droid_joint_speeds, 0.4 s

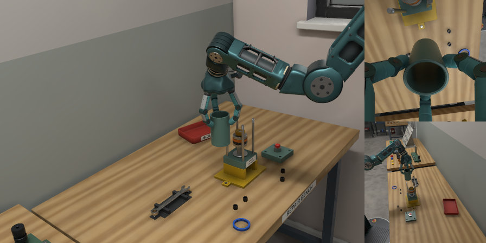R joints -51 25 90 -35 -93 -127, 420 320 254, 0 0 -100, -98 20 0, 52, tips 0 -35 152, 31 18 152, -28 16 152. Torso joints 845. Base. Camera -562 748 729, 87 -28 -41, -33 -94 -7

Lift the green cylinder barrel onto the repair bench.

[-0.20, 0.08, -0.97, -0.17, 0.41, 0.95, 0.75, 0.000, 0.000, 0.000, -0.002, 0.004, -0.001, 0.000, 0.000, 0.000, 0.000, 0.000, 0.000, 0.000]
